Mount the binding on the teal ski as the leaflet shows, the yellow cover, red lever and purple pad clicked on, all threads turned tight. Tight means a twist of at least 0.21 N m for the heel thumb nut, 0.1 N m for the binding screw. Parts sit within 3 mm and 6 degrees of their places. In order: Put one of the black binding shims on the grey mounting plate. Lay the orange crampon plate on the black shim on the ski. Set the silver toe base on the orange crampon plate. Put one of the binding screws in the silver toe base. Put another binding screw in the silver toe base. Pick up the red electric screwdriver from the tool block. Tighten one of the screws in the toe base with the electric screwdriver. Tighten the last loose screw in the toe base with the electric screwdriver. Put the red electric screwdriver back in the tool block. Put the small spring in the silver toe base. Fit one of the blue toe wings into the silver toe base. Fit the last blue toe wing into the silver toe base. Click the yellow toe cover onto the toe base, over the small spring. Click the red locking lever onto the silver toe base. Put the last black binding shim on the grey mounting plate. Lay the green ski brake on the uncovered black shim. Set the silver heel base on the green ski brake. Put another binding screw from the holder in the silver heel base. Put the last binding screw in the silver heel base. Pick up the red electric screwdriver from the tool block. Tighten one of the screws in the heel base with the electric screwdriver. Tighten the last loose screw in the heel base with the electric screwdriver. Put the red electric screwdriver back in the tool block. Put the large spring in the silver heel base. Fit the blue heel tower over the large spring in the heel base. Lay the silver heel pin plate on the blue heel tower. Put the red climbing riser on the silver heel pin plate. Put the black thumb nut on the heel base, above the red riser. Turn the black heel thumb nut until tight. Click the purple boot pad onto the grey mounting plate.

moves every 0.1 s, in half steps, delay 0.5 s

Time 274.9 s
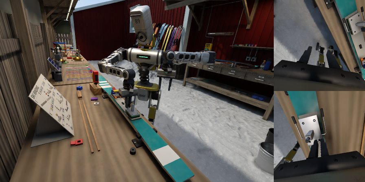C521 R490603439500600500411500455010e443548493 L549573451500600500405500531050e619520468

hold
hold
hold
hold
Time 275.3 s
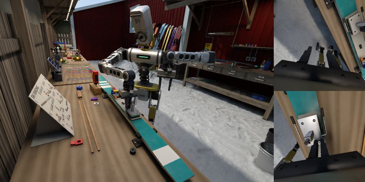C521 R490605439500600500411500455010e443548493 L549573451500600500405500531050e619520468

R500502502
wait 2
R500502502500500498510
R500502502500500498509
R498500500500500500500
hold
R500496500
R500490500
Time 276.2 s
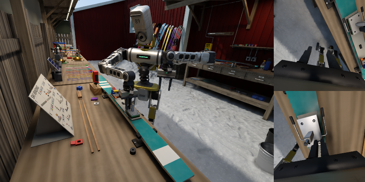C521 R490605439500600500411500455010e443549493 L549573451500600500405500531050e619520468

R487478512500504500500
R464464531500514500500
R438462554500524500500
R415470573502530500500
